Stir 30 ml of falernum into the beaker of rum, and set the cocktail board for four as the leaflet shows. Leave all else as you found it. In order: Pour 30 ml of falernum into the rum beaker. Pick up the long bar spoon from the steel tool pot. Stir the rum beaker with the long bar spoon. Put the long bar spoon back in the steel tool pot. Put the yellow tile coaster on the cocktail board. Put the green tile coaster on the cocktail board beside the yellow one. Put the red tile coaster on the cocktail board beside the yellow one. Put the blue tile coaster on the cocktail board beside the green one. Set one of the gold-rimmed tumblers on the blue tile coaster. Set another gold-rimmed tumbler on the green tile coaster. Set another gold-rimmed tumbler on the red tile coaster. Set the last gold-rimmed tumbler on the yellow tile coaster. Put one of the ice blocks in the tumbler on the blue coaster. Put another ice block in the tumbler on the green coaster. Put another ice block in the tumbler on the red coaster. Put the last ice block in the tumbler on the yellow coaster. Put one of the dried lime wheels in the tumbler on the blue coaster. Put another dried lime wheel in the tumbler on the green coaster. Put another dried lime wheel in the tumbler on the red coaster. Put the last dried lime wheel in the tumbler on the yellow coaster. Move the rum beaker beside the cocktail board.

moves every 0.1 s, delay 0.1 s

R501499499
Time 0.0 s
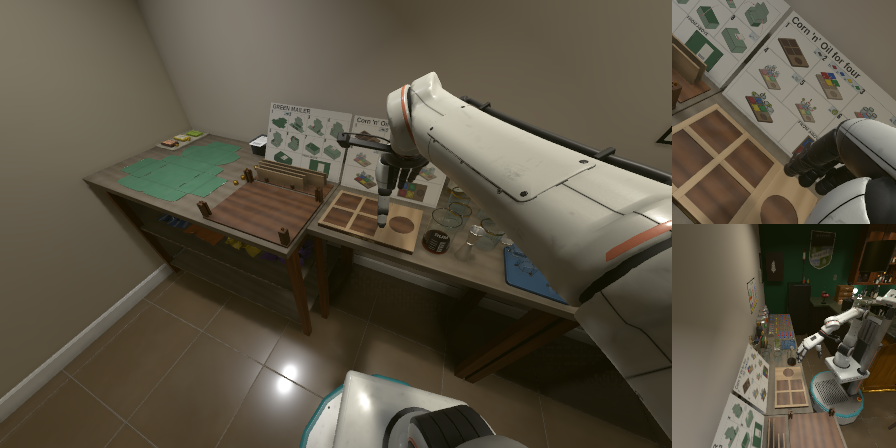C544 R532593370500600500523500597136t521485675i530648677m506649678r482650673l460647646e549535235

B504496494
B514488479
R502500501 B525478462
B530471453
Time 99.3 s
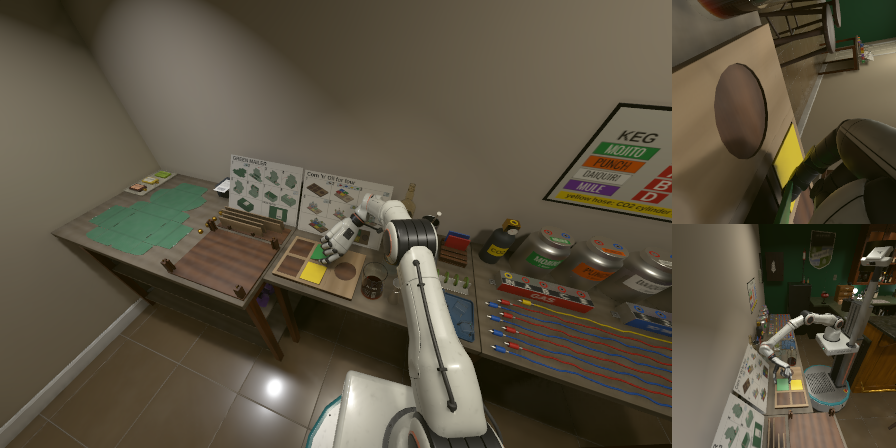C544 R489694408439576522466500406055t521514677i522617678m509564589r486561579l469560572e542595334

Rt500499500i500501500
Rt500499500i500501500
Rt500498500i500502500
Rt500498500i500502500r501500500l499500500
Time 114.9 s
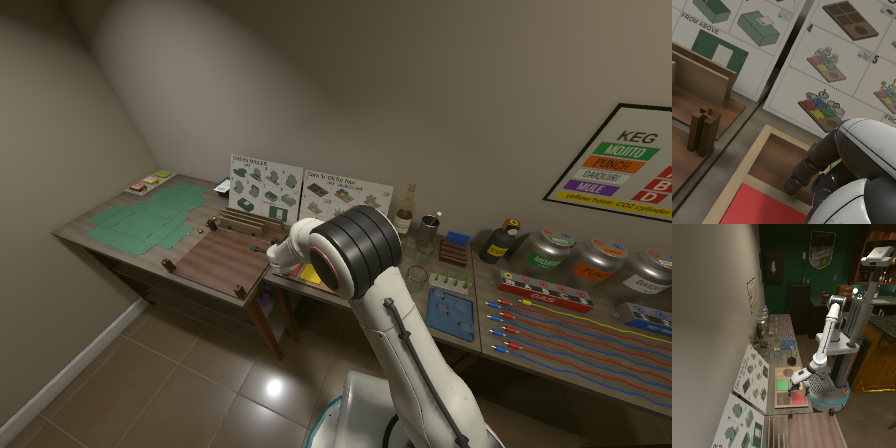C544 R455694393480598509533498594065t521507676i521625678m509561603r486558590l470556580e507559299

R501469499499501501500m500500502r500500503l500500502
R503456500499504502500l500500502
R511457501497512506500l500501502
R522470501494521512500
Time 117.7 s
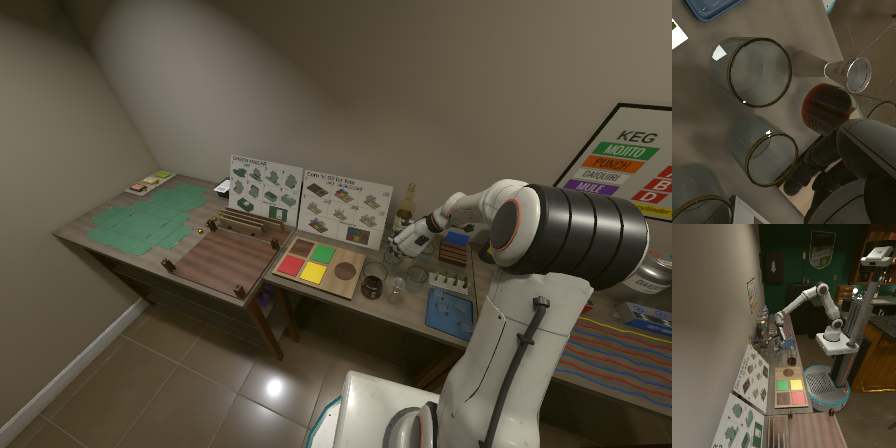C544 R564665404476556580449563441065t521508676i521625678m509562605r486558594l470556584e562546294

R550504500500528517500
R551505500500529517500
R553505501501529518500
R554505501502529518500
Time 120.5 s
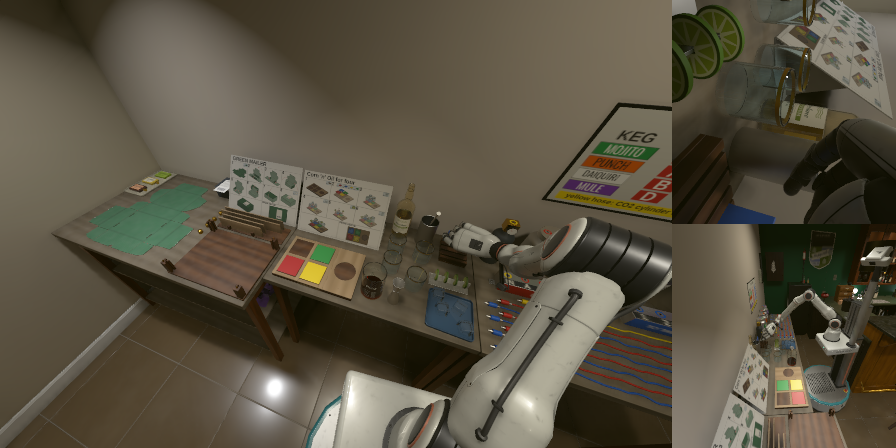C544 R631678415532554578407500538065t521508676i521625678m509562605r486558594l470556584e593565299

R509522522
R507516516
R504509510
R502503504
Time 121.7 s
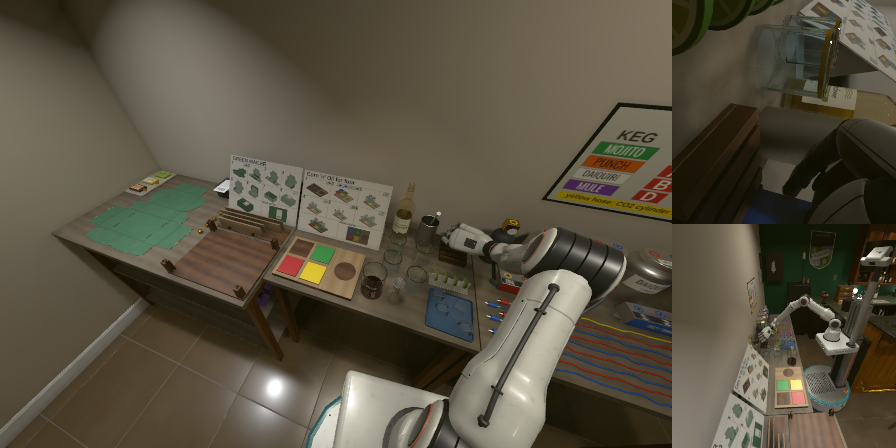C544 R635688424532554578407500538058t521512676i521621678m509562605r486558594l470556584e597578308

Rt500499500i500495500
Rt500504500
Rt501513500i501488500m500500496r500500497l500500497
Rt501524498i501481498m500499495r500500496l501500496
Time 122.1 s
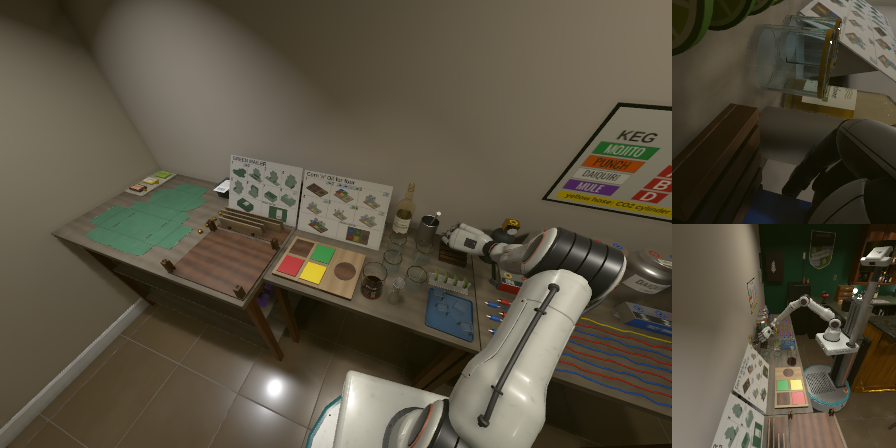C544 R635688424532554578407500538057t521512676i521618678m509562605r486558594l470556584e597578308

Rt501525498i501479498r500500496l501501496
R499498499t501525498i502477498m500500495r500500496l501501496
R499490499i502476498m500500495r500500496l501501496
R500479499r500501496
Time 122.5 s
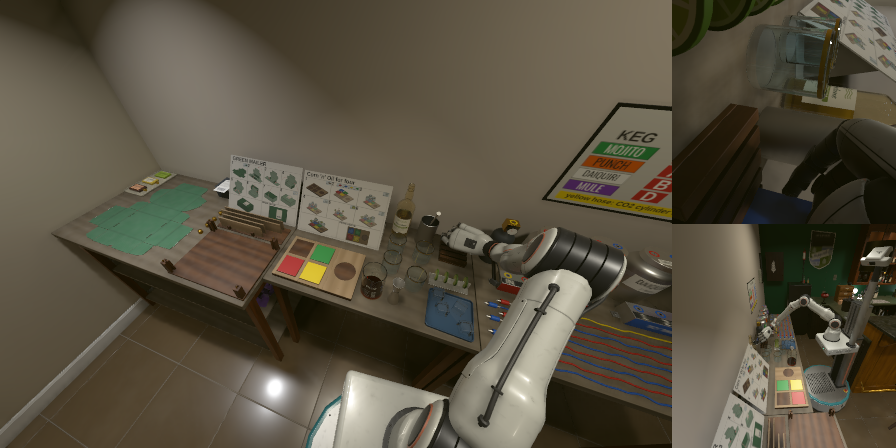C544 R635687424532555578407500538054t521515677i521618678m509561599r486557588l470557579e597578307

R500467499m500500496r500501496l500501497
R497460497500498498500m500500496r500501496l500501497
R487460489500490491500
R476466479501482485500m500501496r499501496l500501497
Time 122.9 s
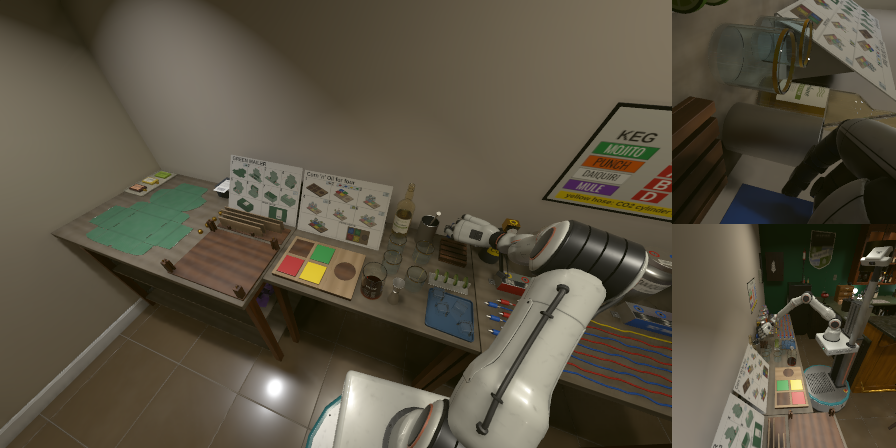C544 R634673423531553579406503535053t521515677i521618678m509561593r486558583l470558575e594570304

R465474472500477483500
R455481469499475485500
R447487472497476488500m500502498r500502499l500501499
R444490476496477489500
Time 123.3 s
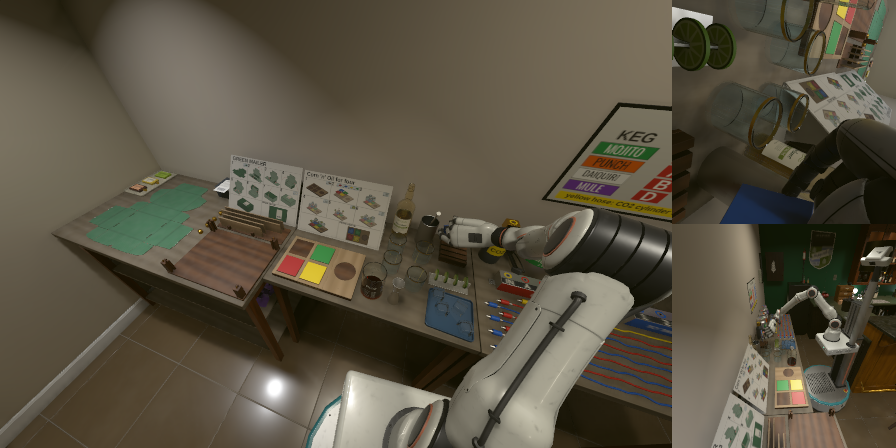C544 R617662411515547587404526503054t521515677i521618678m509562590r486559580l469559573e587558296

R442494481496478490500
R441497484496477490500
R440499489497475487500
R442500494498473484500
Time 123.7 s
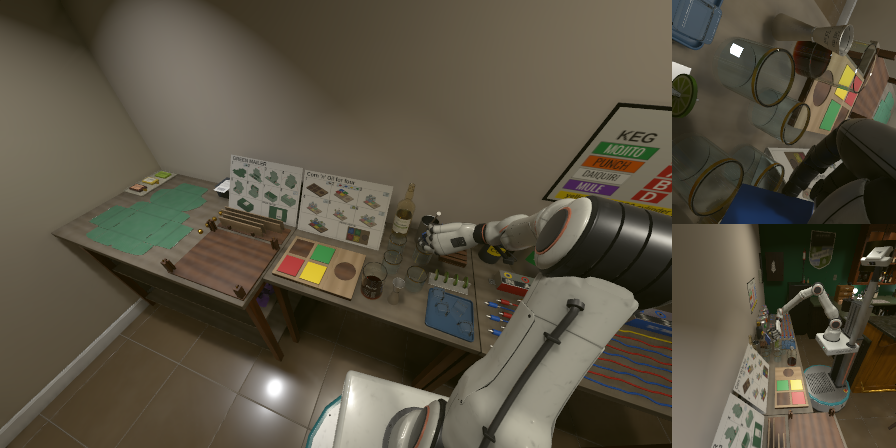C544 R592660403495550587414542471055t521515677i521618678m509564589r486560580l469560572e576549291

R446500499499473482500
R452500502501473482500
R455500505503473481500
R458500506504473482500
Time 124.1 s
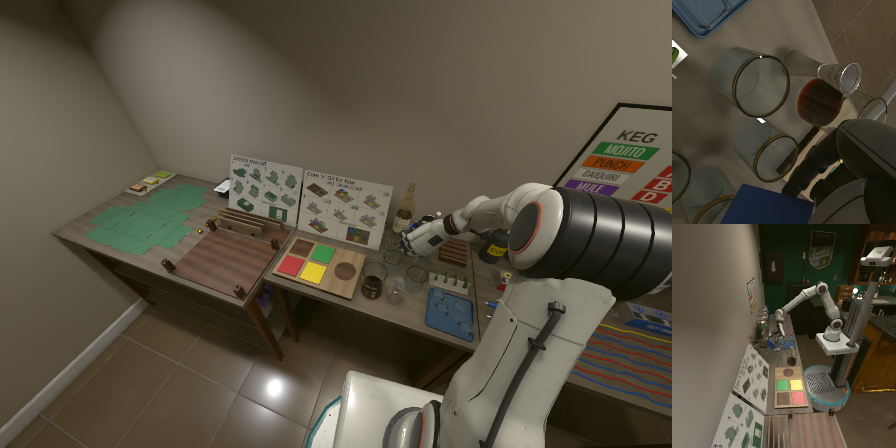C544 R568661403475553581447562443055t521515677i521618678m509564589r486560580l469560572e566546291

R459499506504473482500
R461500506505473482500
R461500507506473482500
R461500507506473483500
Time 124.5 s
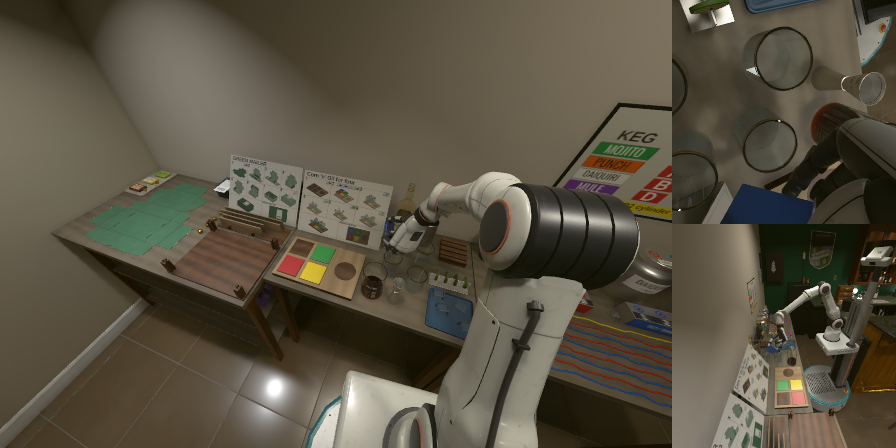C544 R550661405458556571492576436055t521515677i521618678m509564589r486560580l469560572e557545293

R460500507506473483500
R461501507507474484500
R460501508508473484500
R460501507508473484500
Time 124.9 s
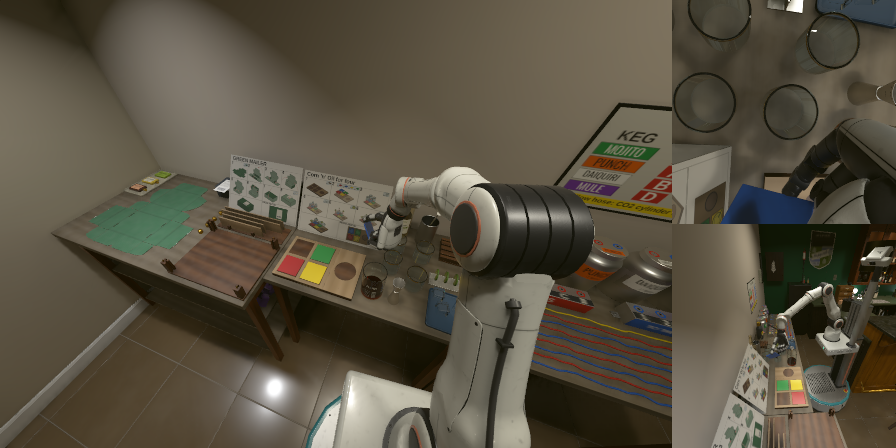C544 R532663408446562557537579451055t521515677i521618678m509564589r486560580l469560572e549545294

R460501507508473484500
R460501507508473484500
R460501508508473485500
R460501507509473486500
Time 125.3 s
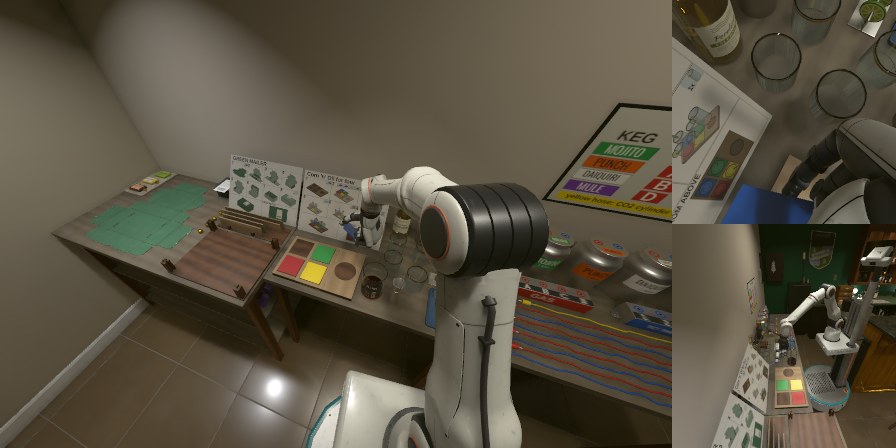C544 R514664410441570540570569483055t521515677i521618678m509564589r486560580l469560572e541546296

R460501507509473485500
R460501507509473485500
R459502507510472486500
R459503506510472486500
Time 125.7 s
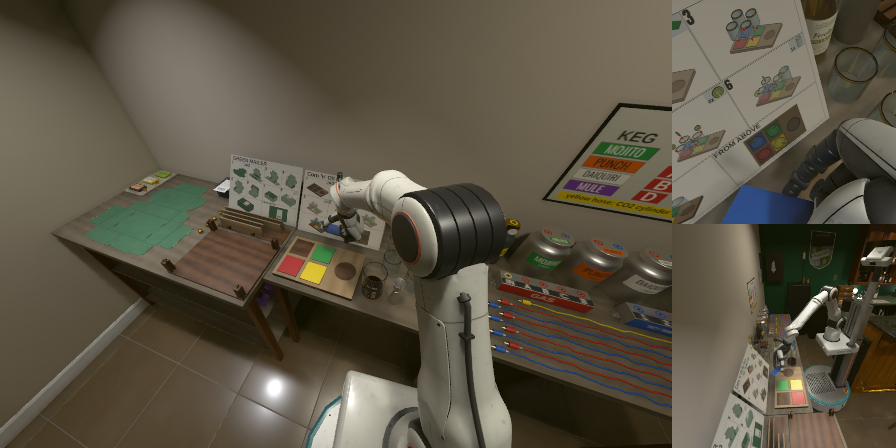C544 R498665413443578527582554519055t521515677i521618678m509564589r486560580l469560572e533549298

R460502505510473486500
R460503505510473486500
R462505505509473487500
R464506505509473487500
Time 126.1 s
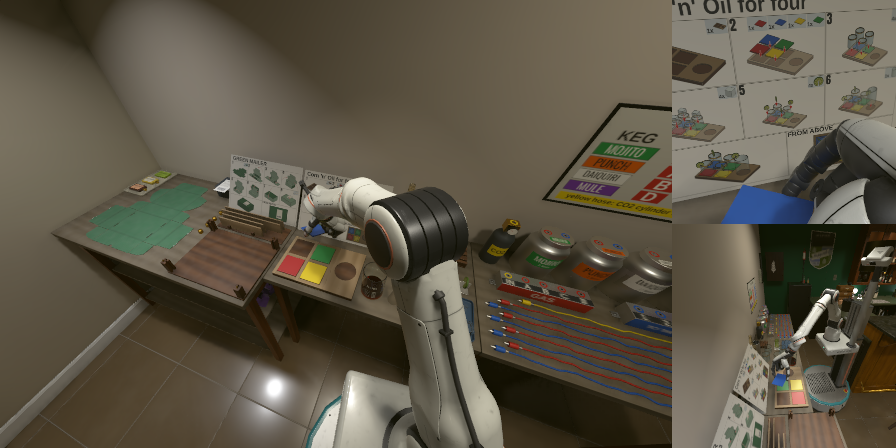C544 R478668415454588514571527564055t521515677i521618678m509564589r486560580l469560572e525552300

R468509504509473486500
R472513503509474486500
R480522502507479489500
R488530500505485492500
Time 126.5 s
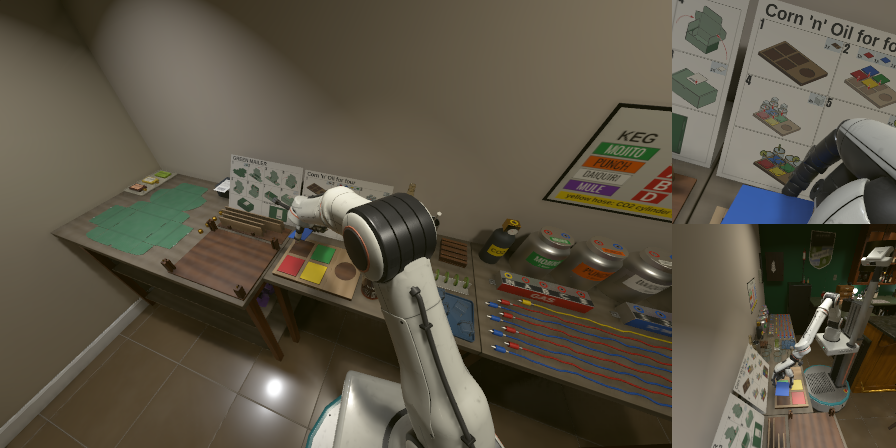C544 R466673417468594509546507588055t521515677i521618678m509564589r486560580l469560572e519556303

R497527500503493496500
R501519499
R502508499501500501500
R502502499
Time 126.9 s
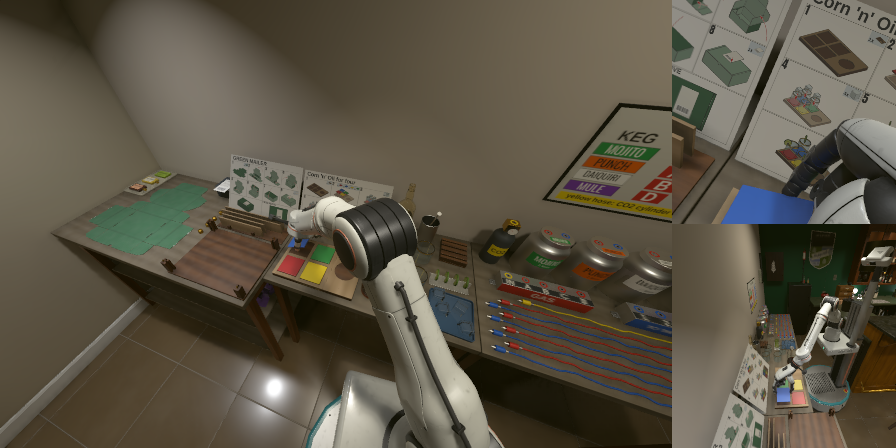C544 R463685417474596509533500594055t521515677i521618678m509564589r486560580l469560572e515562307

hold
hold
hold
hold
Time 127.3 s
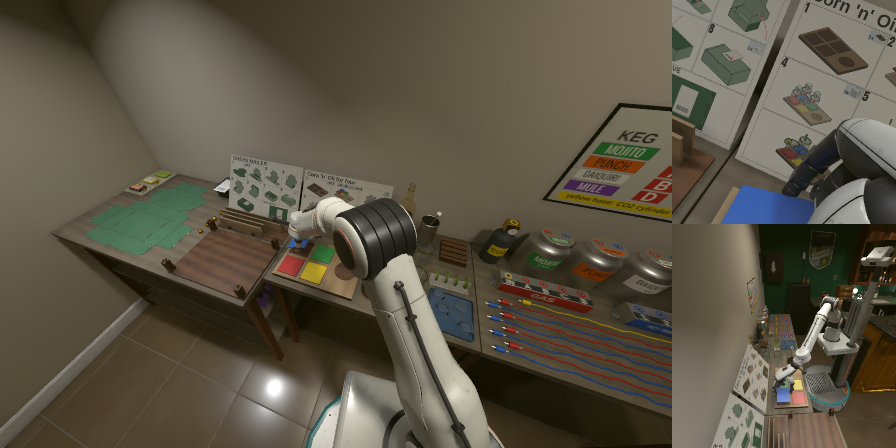C544 R463685417474596509533500594055t521515677i521618678m509564589r486560580l469560572e515562307

R503498499
hold
hold
hold
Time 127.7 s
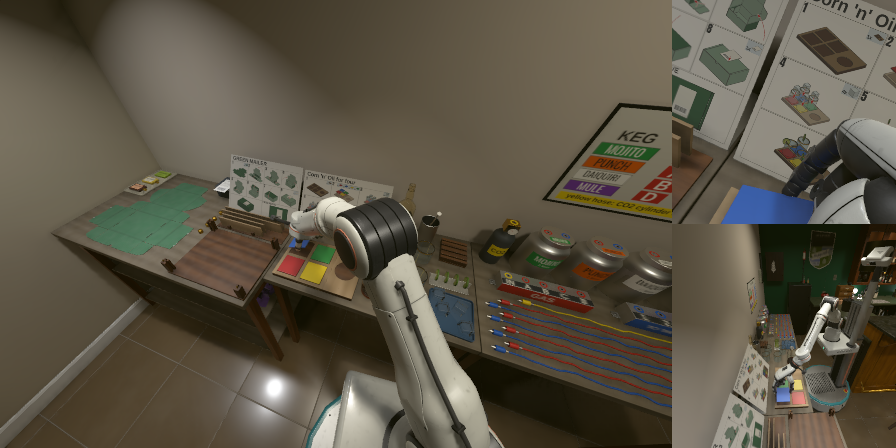C544 R464685417474596509533500594055t521515677i521618678m509564589r486560580l469560572e515562307

R503505498499500499500
R504512497499500497500
R504517498499501497500
R502516498499501498500
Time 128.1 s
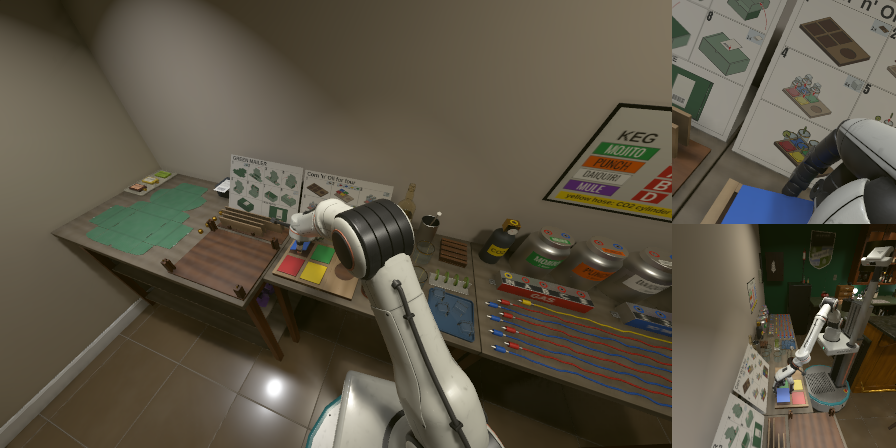C544 R465689417477597508533500594055t521515677i521618678m509564589r486560580l469560572e515563308

R502513498
R500508499
R498503500
R495500501
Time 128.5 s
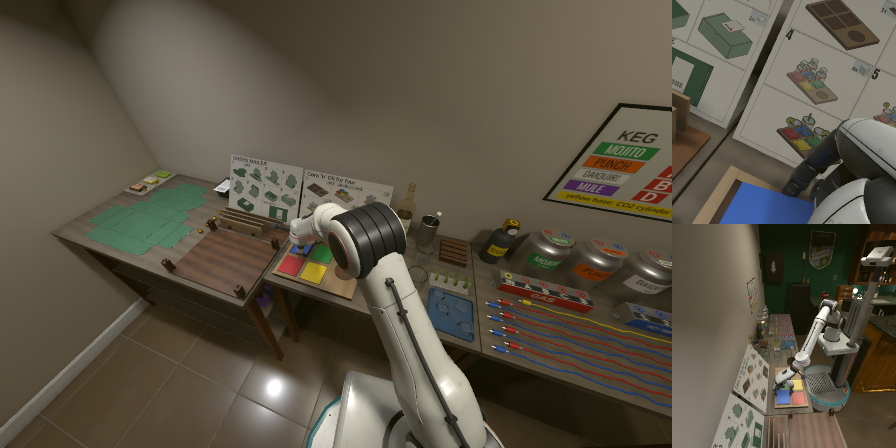C544 R465694417478597507534501594055t521515677i521618678m509564589r486560580l469560572e513566310

R495499501
R497499500
hold
hold
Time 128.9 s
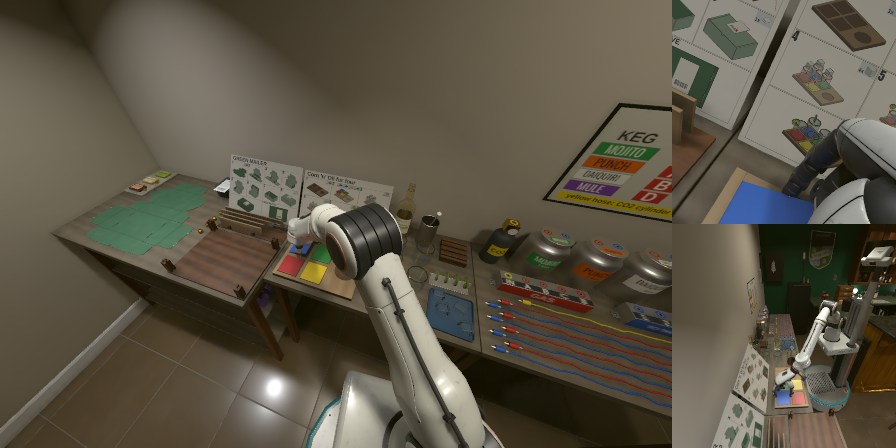C544 R463695417478597507534501594055t521515677i521618678m509564589r486560580l469560572e512567311

R500499499
hold
hold
hold
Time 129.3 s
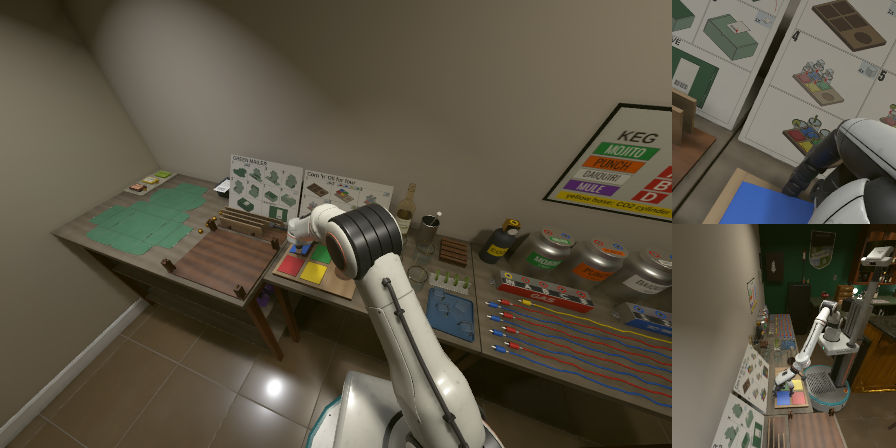C544 R463695417478597507534501594055t520515677i521618678m509564589r486560580l469560572e512568311

Rt501512499i501488499
Rt501500500i500499500
Rt500499500i500501500
Rt500498500i500501500
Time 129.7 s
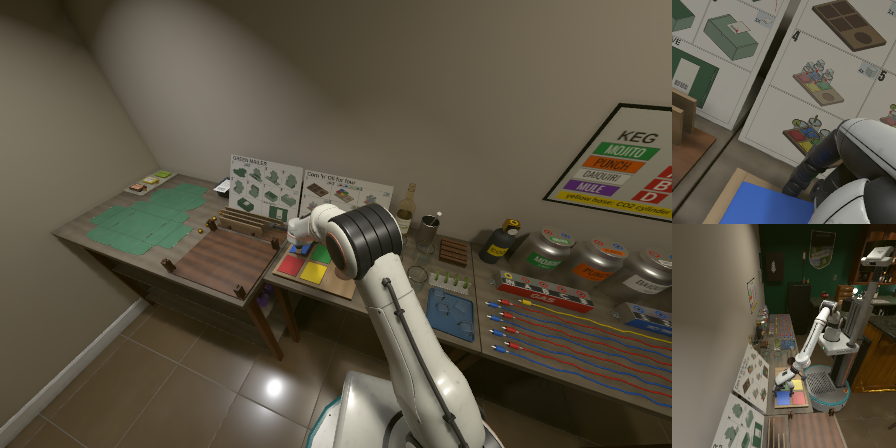C544 R463695417478597507534501594057t520514677i521619678m509564589r486560580l469560572e512568311

Rt500498500i500502500
Rt500498500i500502500
Rt500495500i500505500m500498506r500499502l501498504
Rt501495500m500497510r500497509l500498504
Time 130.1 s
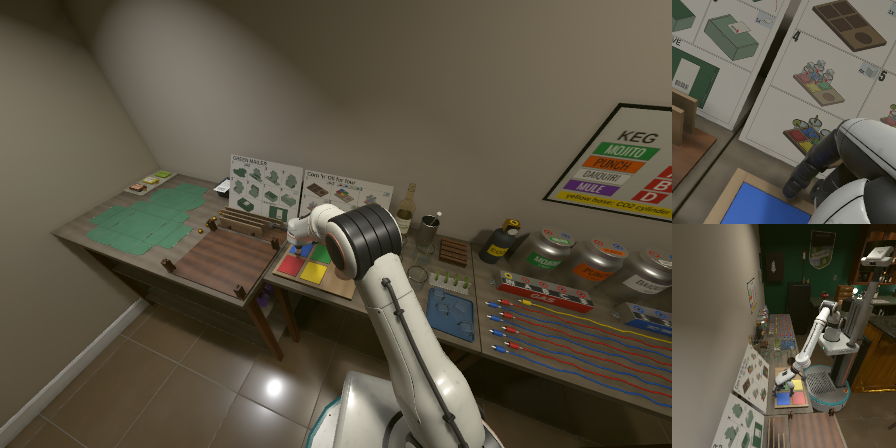C544 R463695417478597507534501594060t520512677i521622678m509564589r486560580l469560572e512568311

Rm500497511l501497508
Rm500500509r500499504l500499505
R500494499m500501507r500500503l500500505
R500487499t501497500r500500503l500500502
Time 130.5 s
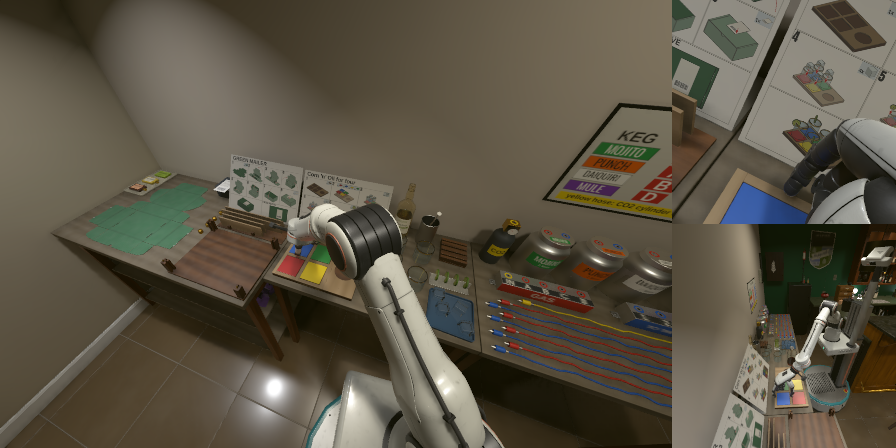C544 R463694417478597507534501594063t521509677i521625678m509561601r486558588l469557580e512568311

R501477499t500499500r500498504l501500502
R501469499m500500501r500500503l501500502
R501469499t500501500r500500503l501500502
R500477499l500499502
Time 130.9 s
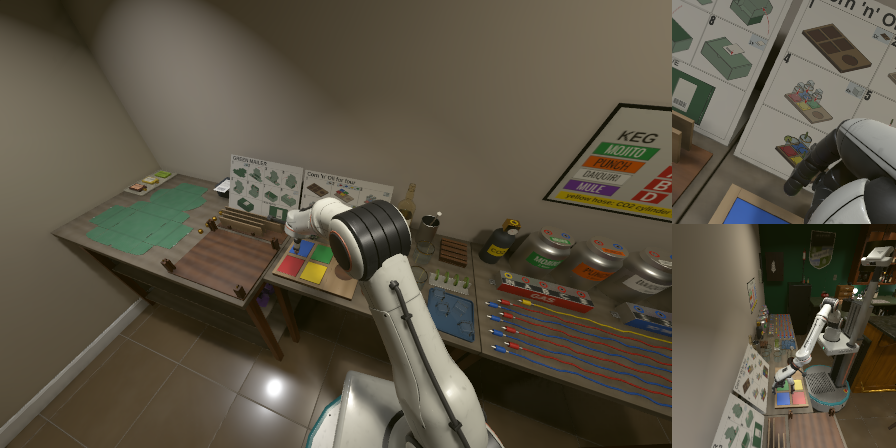C544 R463684418478597508534500594065t521507677i521625678m509562605r486557592l469557583e514563308

R501487499
R501494499l501499501
hold
hold
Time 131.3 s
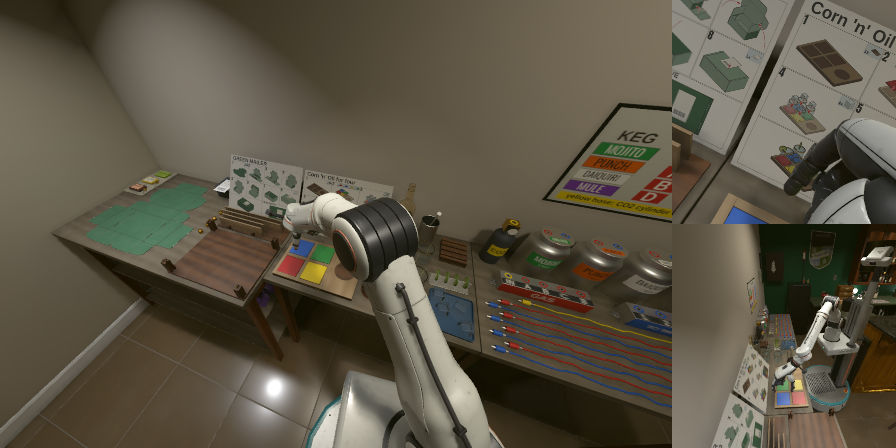C544 R463680417478597507534501594065t521507677i521625678m509562605r486557594l470556584e515561306

R509497497499502499500t500502500i500497500
R519496495498506499500i500498500
R532495492497510498500t500509500i500491500m500500498r500500497l500500498
R544495489496513497500t500503500i500498500m500500501r499500500l500500501
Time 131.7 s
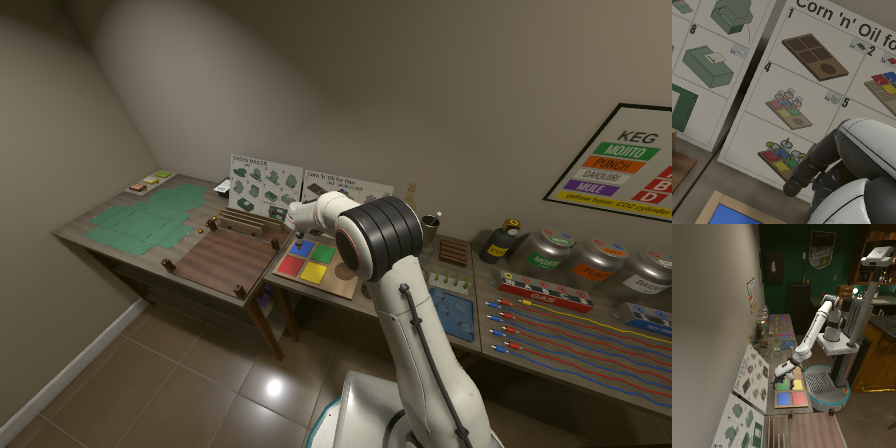C544 R469679416479598507540502592062t522509677i521623678m509562605r486557594l470556585e516560305

R553494487496516496500t500508500i501492500m500500499r500500499l500500499
R559493485495518496500t500498500i500502500m500500501r500500502l500500501
R560492485495519496500i500502500r500500501
R561493485495519496500
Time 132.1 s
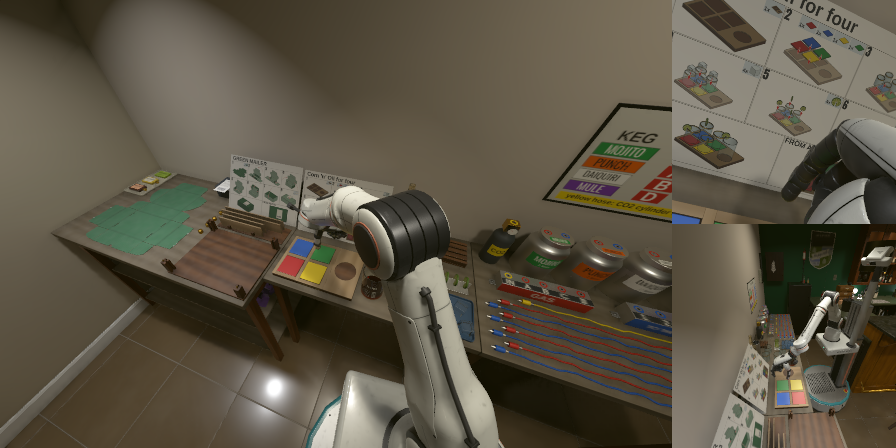C544 R492676411485599505561505579054t522514677i522618678m509562605r486557593l470556584e522554302

R560493484496519496500
R561492483496519495500
R560492484496519495500
R561493484496520495500
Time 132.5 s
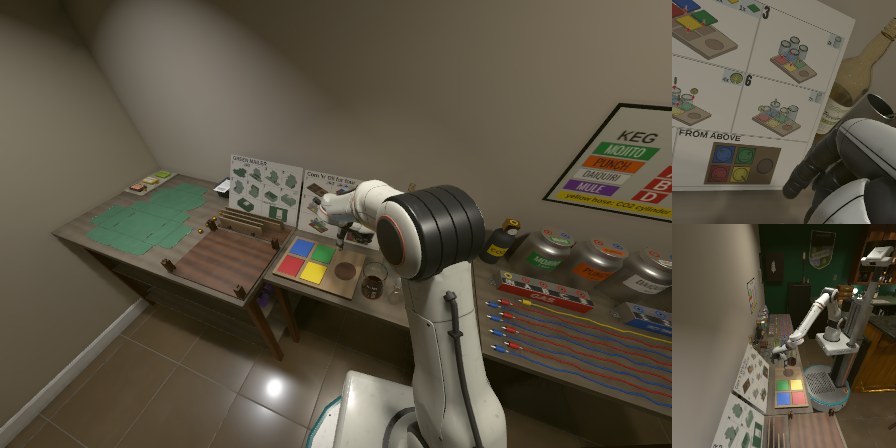C544 R515674406491599504579505561058t521512677i521621678m509562605r486557594l470556584e529550299

R561493484497520496500
R559492483498519496500
R555492484498517496500
R546493487498515496500
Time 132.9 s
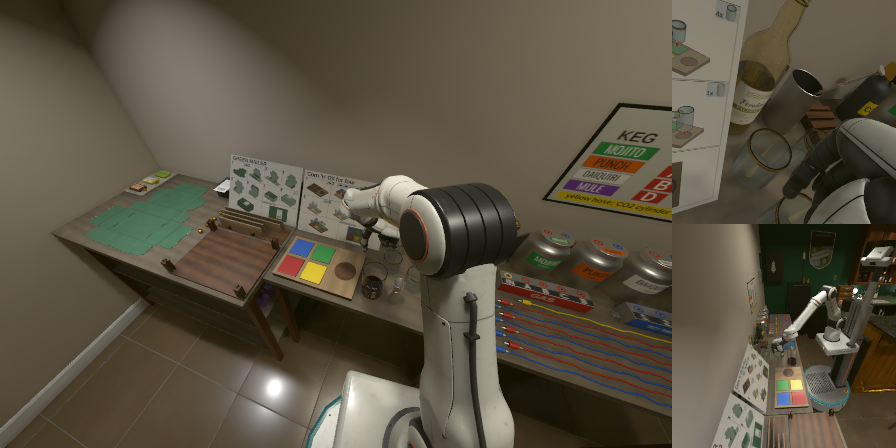C544 R544671398496600501594503533058t521512677i521621678m509562605r486557594l470556584e535548298

R533495491498511497500
R520497494499506497500
R510498496499503498500
hold
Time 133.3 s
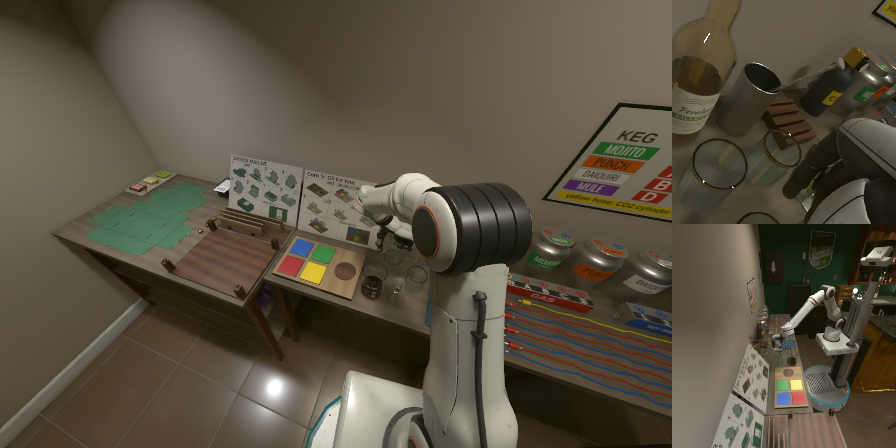C544 R557669395500600500598500519058t521512677i521621678m509562605r486557594l470556584e539548298

hold
hold
hold
R502508498
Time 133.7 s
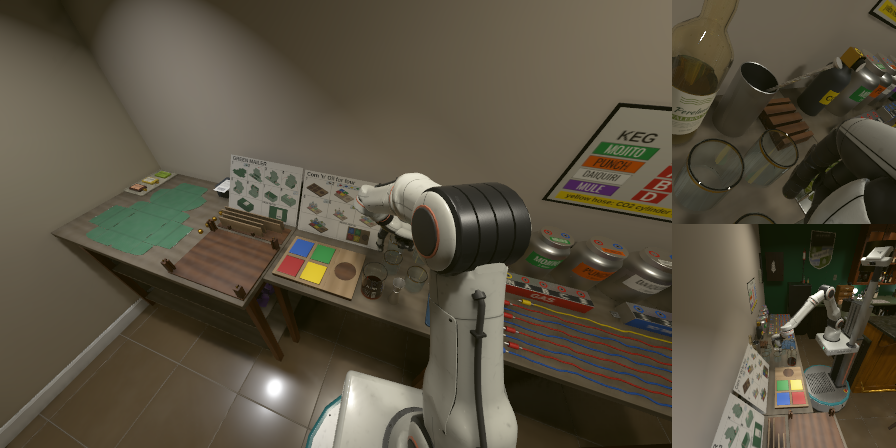C544 R557669395500600499598500519058t521512677i521621678m509562605r486557594l470556584e539548299

R503517497
R503528496
R503532496
R502528497501500500500
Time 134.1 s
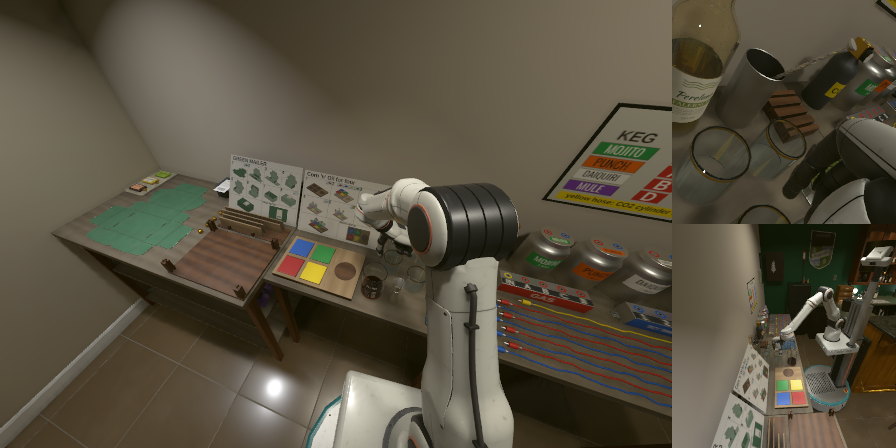C544 R558678394500600499598500519058t521512677i521621678m509562605r486557594l470556584e539550302

R501518498
R500508498
hold
hold
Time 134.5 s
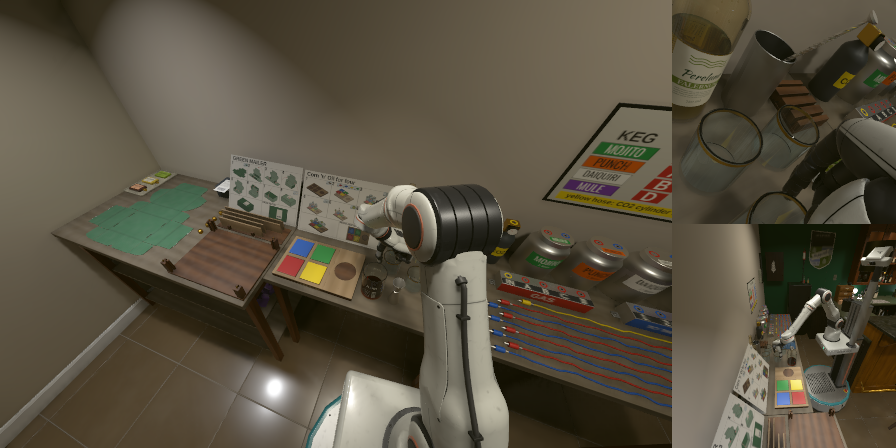C544 R558685394500600500598500519058t521512677i521621678m509562605r486557594l470556584e539553306

hold
Rt500503500i500497500
Rt500505500i500495500
hold
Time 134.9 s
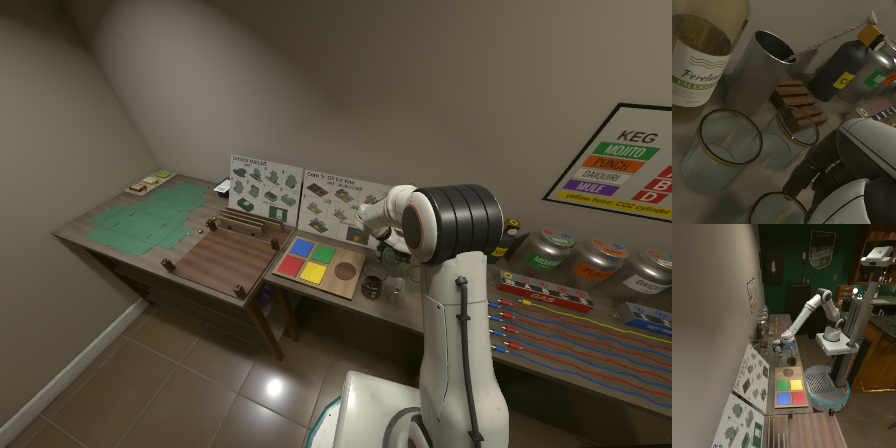C544 R558685394500600500598500519056t521513677i521619678m509562605r486557594l470556584e539553306

Rt500504500i500495500
Rt500504500i500495500
Rt500504500i500495500
Rt500504500i500499500
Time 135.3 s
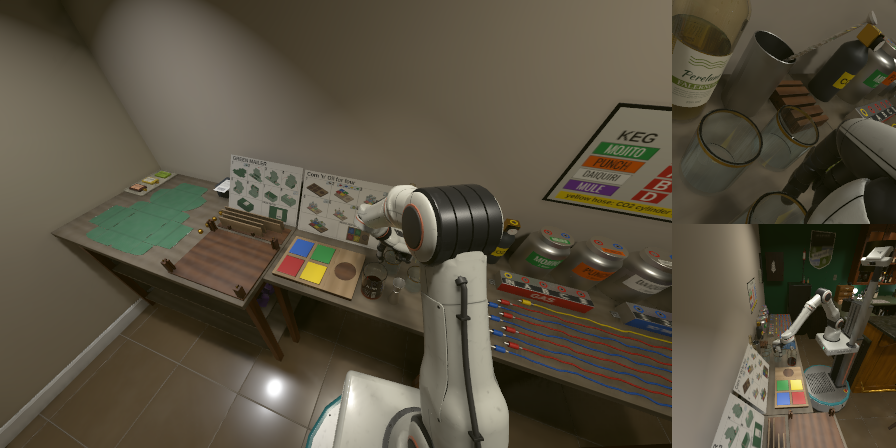C544 R558685394500600500598500519048t522518677i521614678m509562605r486557594l470556584e539553306

Rt500504500
Ri500494500r500500499
Rt500513498i501484498m500500496r500501496l501500497
Rt501523496i502475496r500500496l501501496
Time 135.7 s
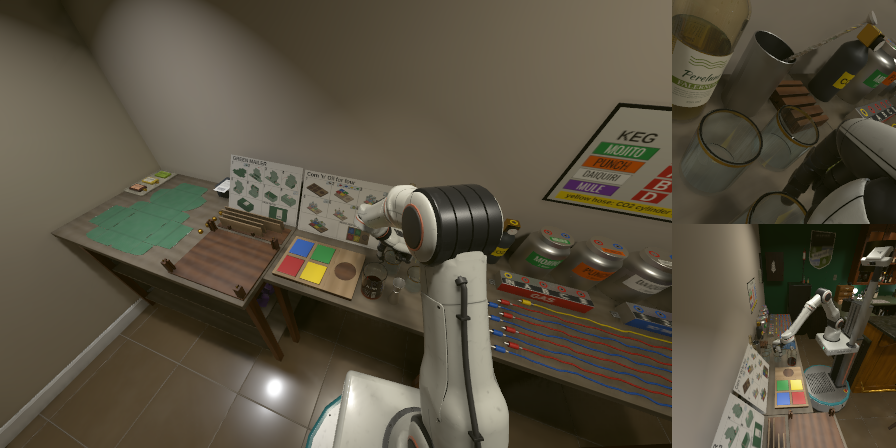C544 R558685394500600500598500519046t522520677i521613678m509562605r486557594l470556584e539553306

Rt502525496i503475496m500500495r500500496
R501498499t502527496i503473496m500500495r500500496l501501496
R501490499r500500496
R499480499m500500496r500501496l501501497
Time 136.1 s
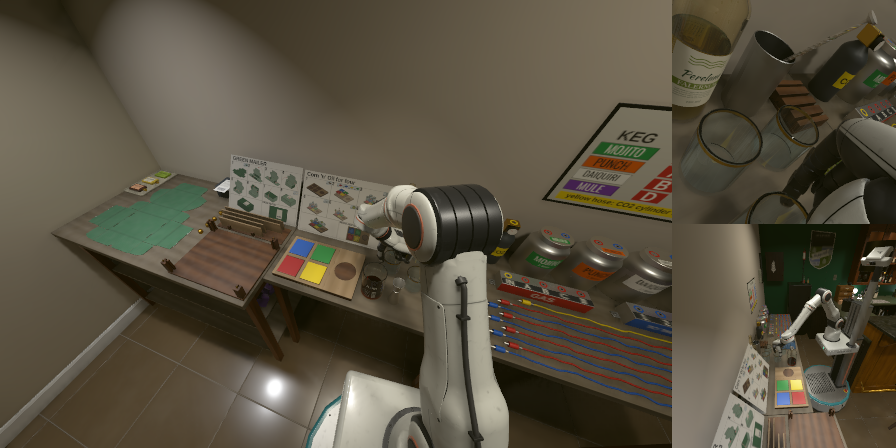C544 R558685394500600500598500519044t522521677i522611678m509562598r486557588l470557579e539553306

R493468501500499500500t501527496m500500496r500501496l500501497
R485461504500497500500
R468464509500494500500m500500496r500501496l500501497
R452474513500491500500m500500496r499501496l500501497
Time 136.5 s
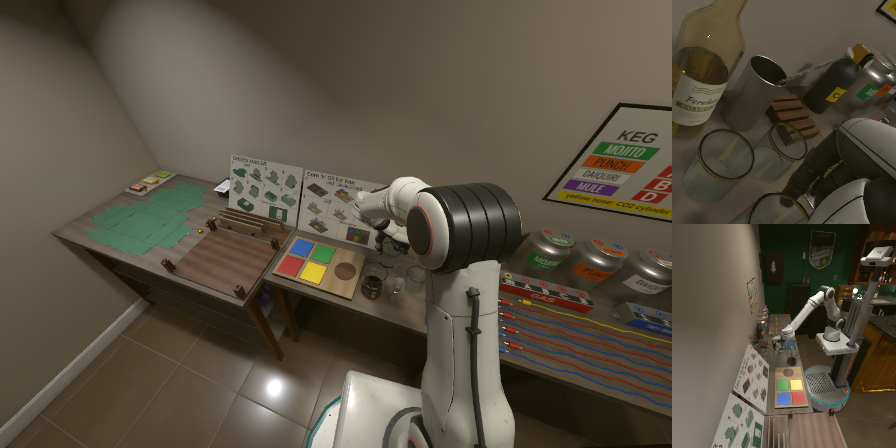C544 R553671395500600500598500522044t522521677i521610678m509562594r486558584l470558576e538549300

R443482516499488500500
R441486516499487500500m500502498r499502498l500501498
R441488515500486501500
R442489515500486501500
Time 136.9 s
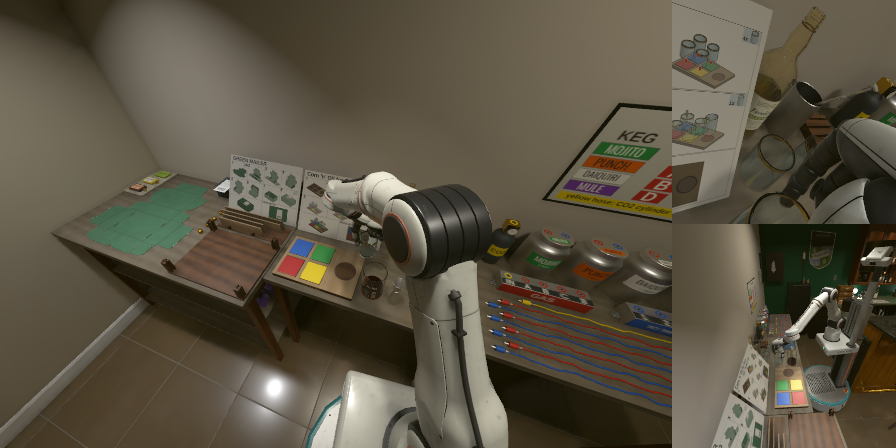C544 R532665401501600499593499536044t522521677i522610678m509562590r486559580l469559573e531550299

R442490514500486501500m500501499r500502499
R441491515501485502500
R441491514501484502500
R441492514501485501500
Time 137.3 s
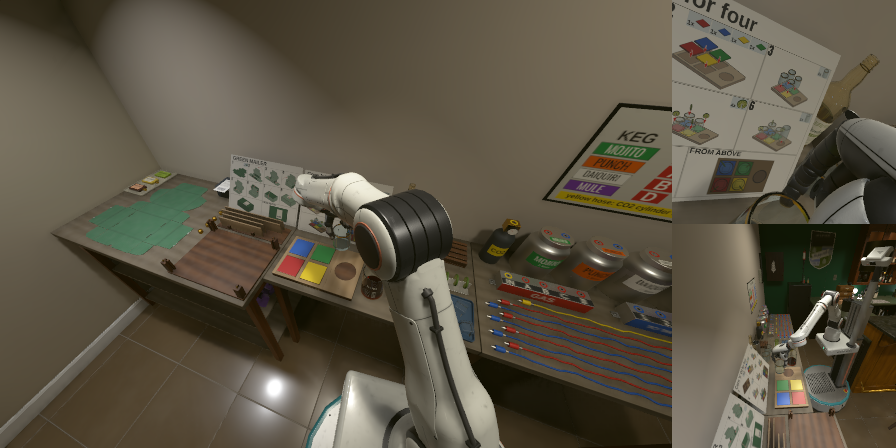C544 R503660409501600499581499558045t522521677i522610678m509564589r486561579l469560572e522554301

R441493513501485501500
R440494513501485502500
R442498513502486502500
R444504513502486502500
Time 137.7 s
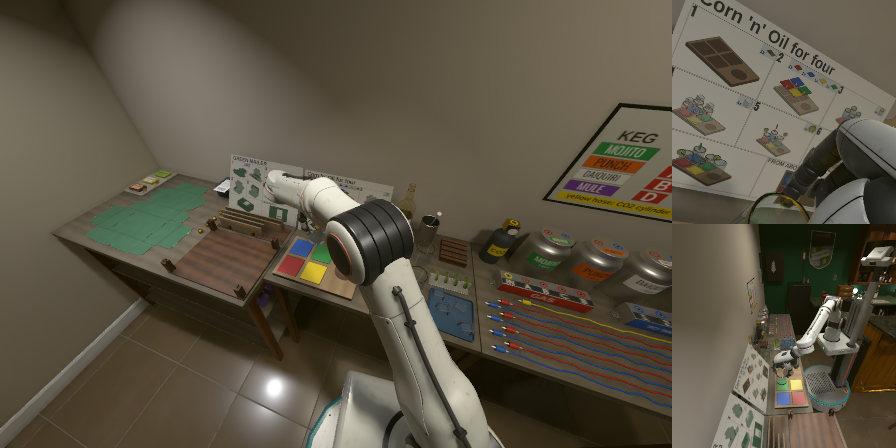C544 R480658414501600499569500573045t522521677i521610678m509564589r486561579l469560572e513560304

R459518509501490502500
R478528505500494501500
R492527502
R499517501
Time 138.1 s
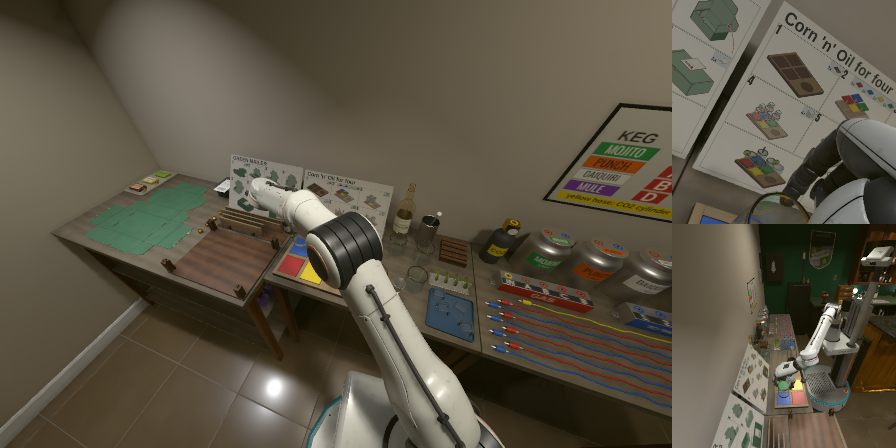C544 R461666418501600499557500582045t522521677i521610678m509564589r486561579l469560572e505570309

R502507500
hold
hold
hold
